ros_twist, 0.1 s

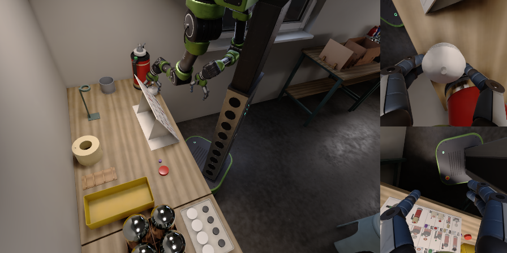R 163 -46 169, 0 0 -100, -100 9 0, 92, tips 0 -55 146, 12 54 147, -12 54 147. L 534 -21 40, 0 0 -100, 82 57 0, 70, tips 0 45 145, 12 -42 146, -12 -42 146. Base. Camera -263 962 1041, 27 -61 -74, -85 -51 11

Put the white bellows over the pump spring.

right_twist: {linear: {x: 0.000, y: 0.000, z: 0.000}, angular: {x: 0.00, y: 0.00, z: 0.00}}
right_gripper: {position: 0.092}
right_thumb: {thumb_x: 0.000, thumb_y: 0.000, thumb_z: 0.000}
right_index: {index_x: 0.000, index_y: 0.000, index_z: 0.000}
right_middle: {middle_x: 0.000, middle_y: 0.000, middle_z: 0.000}
left_twist: {linear: {x: -0.012, y: -0.028, z: 0.232}, angular: {x: 0.07, y: 0.04, z: 0.18}}
left_gripper: {position: 0.055}
left_thumb: {thumb_x: 0.000, thumb_y: 0.000, thumb_z: 0.000}
left_index: {index_x: 0.000, index_y: -0.010, index_z: 0.008}
left_middle: {middle_x: 0.000, middle_y: -0.003, middle_z: 0.009}
cmd_vel: {linear: {x: 0.000, y: 0.000}, angular: {z: 0.00}}
